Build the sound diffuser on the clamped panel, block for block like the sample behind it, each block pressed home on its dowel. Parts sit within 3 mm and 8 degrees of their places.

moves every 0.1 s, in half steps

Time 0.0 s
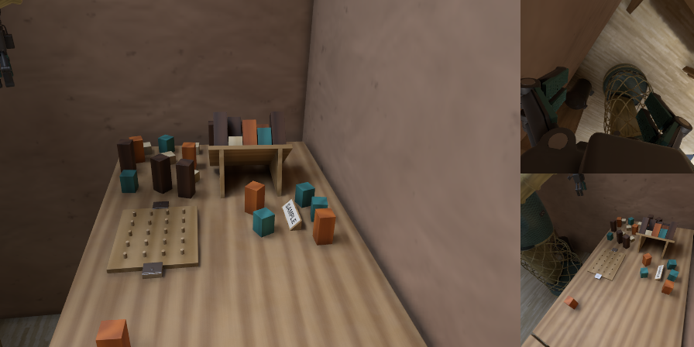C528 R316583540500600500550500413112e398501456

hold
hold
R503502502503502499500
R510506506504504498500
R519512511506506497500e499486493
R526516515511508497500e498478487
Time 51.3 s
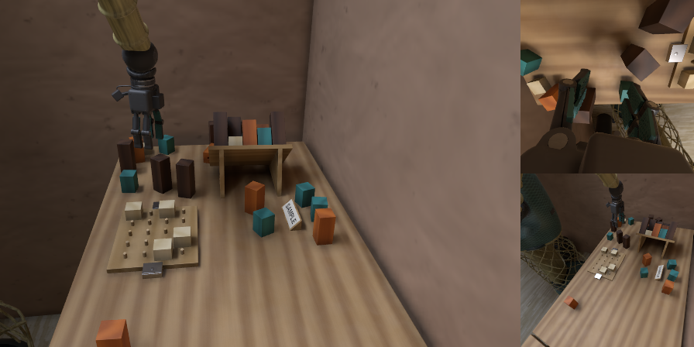C528 R424612516500600499479499402062e414464435

R500502613503524499500e484532581
R500502613503524499500e482534580
R501504611500524500500e481538579
R499504610500522500500e479542578
R499512610503520499500e480546576
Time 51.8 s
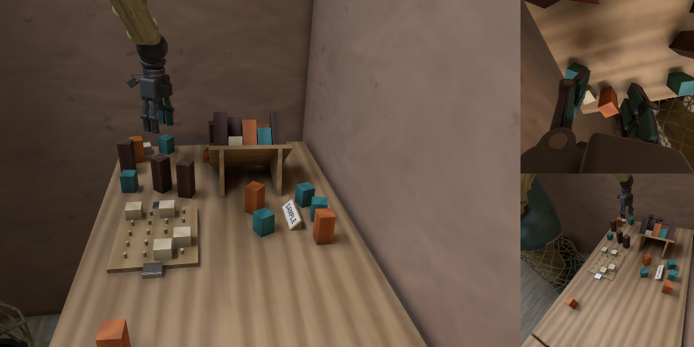C528 R424613547499600499459499409062e409474457

R499522607503518499500e482554575
R499532587501512498500e487556567
R500540553501506498500
R501534523
R501516505
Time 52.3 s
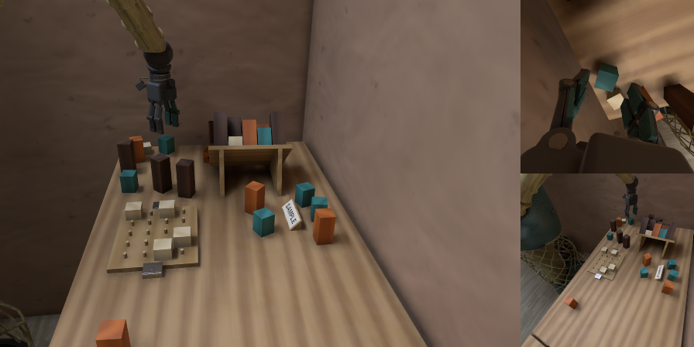C528 R424622563500600500452499413062e406487472

hold
hold
hold
R502520501
R501538503500498500500
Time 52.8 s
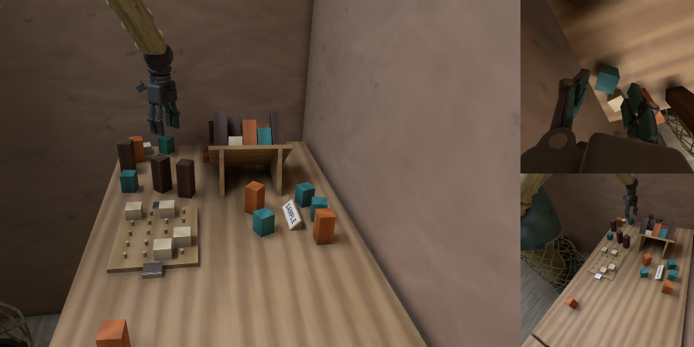C528 R424624563500600500452500412062e406488473

R499546502
R499542502500500500486
R500528500
R500516500
R502506501
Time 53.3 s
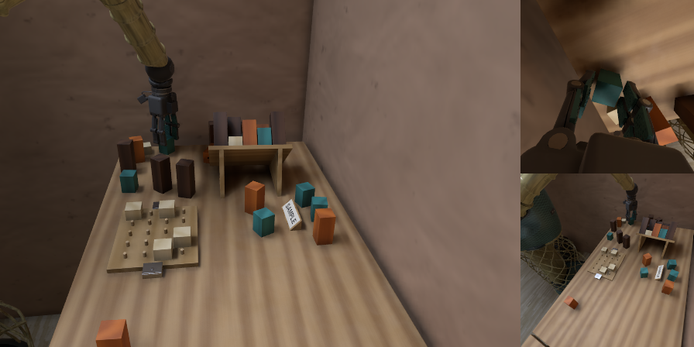C528 R424632564500600500452500412048e407494476

R500502500
hold
R500498500500500500460
R500498500500500500460
R500500500500500500460
R500500500500500500490
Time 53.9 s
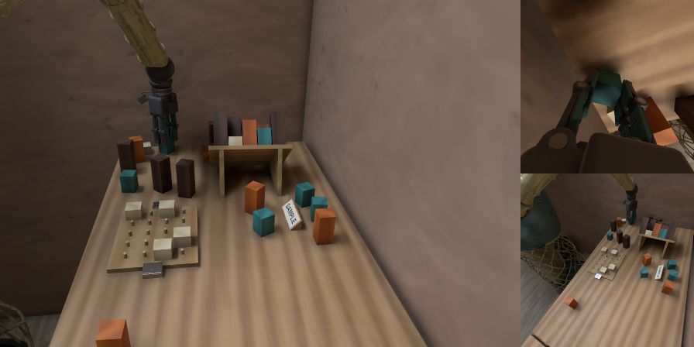C528 R424632564500600500452500412037e407494476

R500484500500500500490e503492490
R500456500500500500490e501476482
R499424497e494454474
R499400495e489442466
R504396481500498500500e492436454
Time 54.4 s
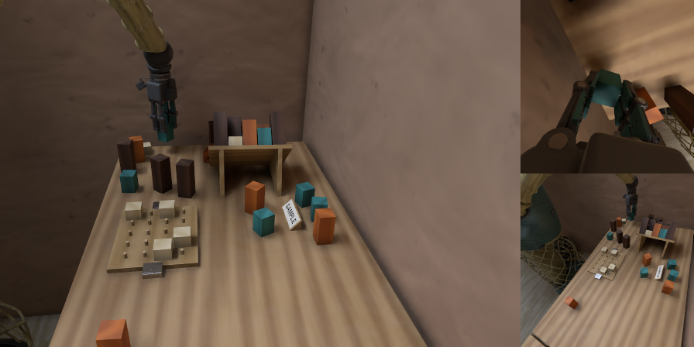C528 R424618563500600500452500412037e406485471

R513408457500496500500e502436439
R522432430500492500500e515440426
R528458406499488502500e524450417
R532482396499484502500e530462416
R532494392498480499500e533470413
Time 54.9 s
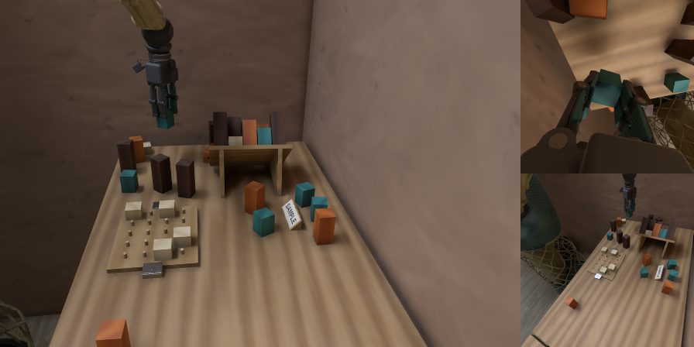C528 R430602544500600501460501408037e410470451

R532498392498480499500
R532498392497480501500
R532500392497478501500e531484409
R533500394500478500500e530488407
R534500393500478500500e527488405
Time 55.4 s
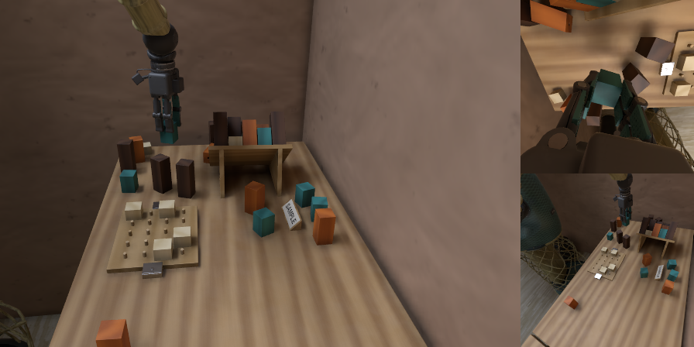C528 R438602517500600501478501403037e418465426

R533498390498478499500e525490404
R532498392498478499500e521494402
R531500393497478501500e517498401
R532500392497480501500e513500400
R532498392498480499500e510502398
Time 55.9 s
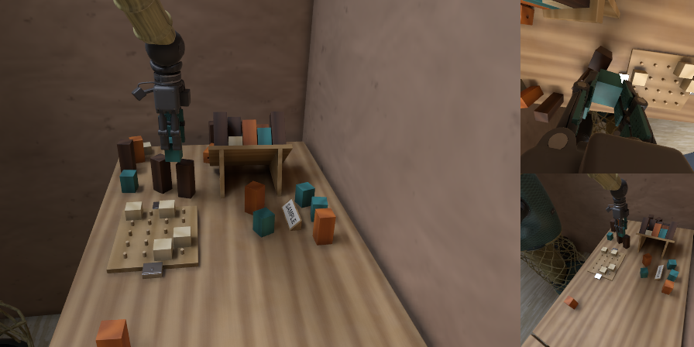C528 R448602485500600501500501400037e424463399

R532502392498480499500e509506399
R531512393498482499500e509512404
R528534406498488499500e512520426
R523562423498492499500e520528461
R516572452e523530492
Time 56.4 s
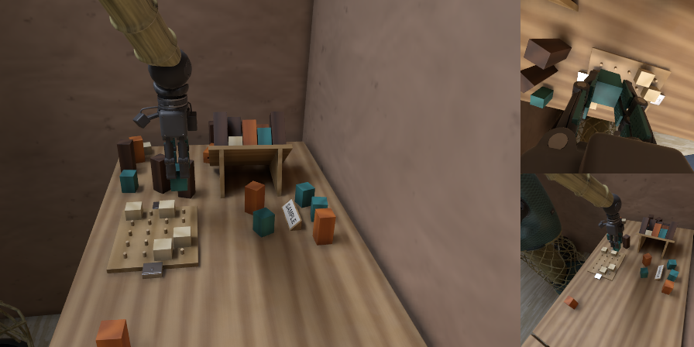C528 R455607460500600501513501401037e427468377

R507564479498498499500
R500542496
hold
R499500502
hold
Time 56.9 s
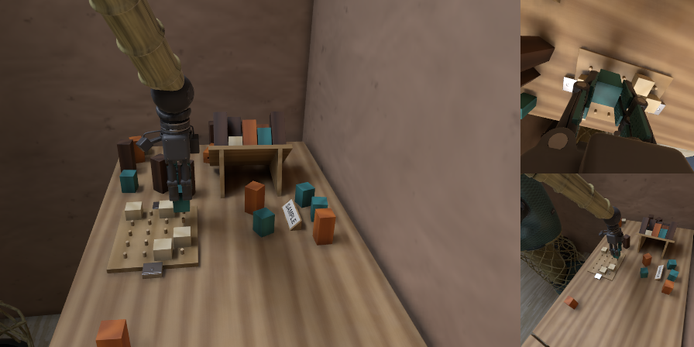C528 R456619456500600500515500401037e430472380

hold
R501508503
R499516502
R499526502
R499532502
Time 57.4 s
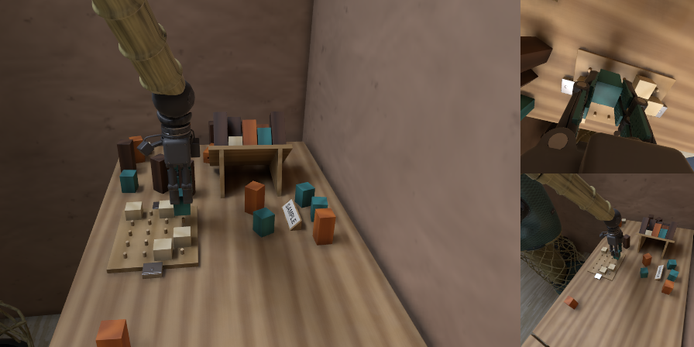C528 R456622456500600500515500401037e432473382

R500530500e514518512
R500524500
R498520499
R499518502
R499518502
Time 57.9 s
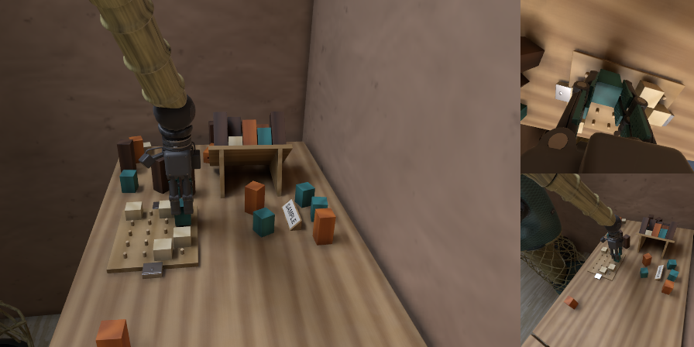C528 R456629456500600500515500401037e434476385

R500516500
R498516499
hold
R498506499
R498494499
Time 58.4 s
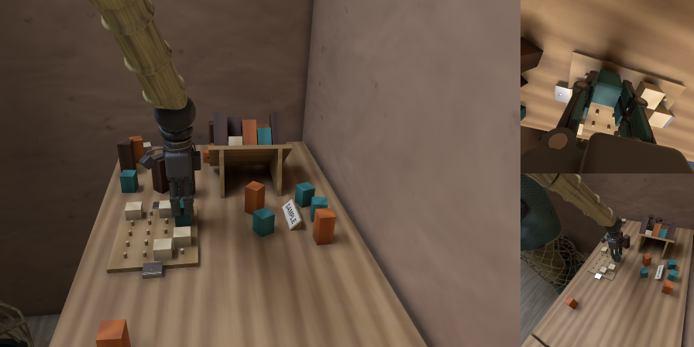C528 R457629456500600500515500401037e434477386

R498490499
hold
hold
R499490502500500500513
hold
